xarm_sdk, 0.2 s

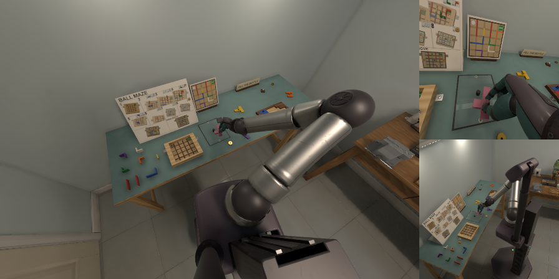R 508 -36 95, 10 37 -92, 96 -26 0, 1, tips 15 36 125, 16 59 126, 6 45 64, -10 42 58, -22 41 52. Base. Camera 10 138 790, 53 -11 -84, -21 -98 0
arm.set_servo_cartesian([507.6, -36.2, 94.7, 179.9, -22.6, 74.8])
arm.set_gripper_position(10)
arm.move_thumb(15.3, 35.9, 124.5)
arm.move_index(15.6, 59.1, 126.0)
arm.move_middle(6.3, 44.9, 64.2)
arm.move_ring(-9.8, 41.7, 57.7)
arm.move_little(-21.8, 41.1, 52.5)
base.move(0.0, 0.0, 0.0)

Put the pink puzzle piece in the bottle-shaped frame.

arm.set_servo_cartesian([528.3, -111.6, 95.0, 179.9, -22.4, 61.3])
arm.set_gripper_position(0)
arm.move_thumb(16.2, 44.0, 122.7)
arm.move_index(16.8, 50.7, 123.5)
arm.move_middle(6.2, 44.3, 64.7)
arm.move_ring(-9.9, 41.1, 58.3)
arm.move_little(-21.6, 41.1, 52.5)
